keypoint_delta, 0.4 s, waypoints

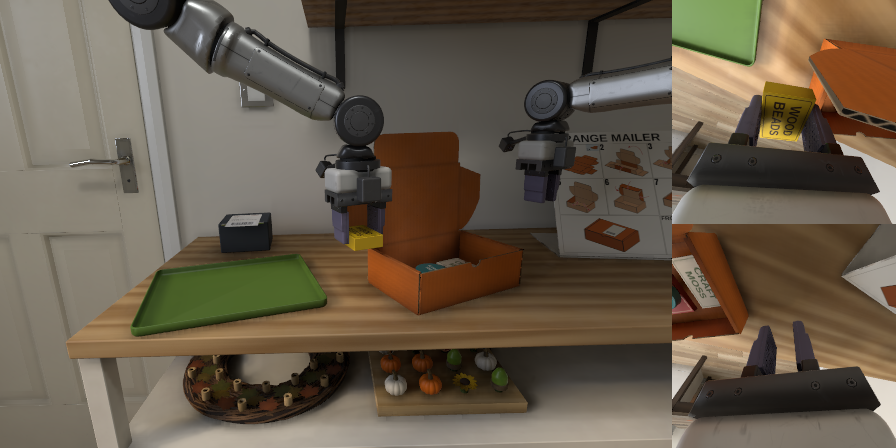R 396 134 716, -1 100 0, 88 1 48, 24. L 33 163 583, 0 100 0, 93 0 38, 49. Base. Camera 288, -1 25 97, 100 3 0

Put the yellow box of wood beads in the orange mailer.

R500500501 L642502562496500500506500499
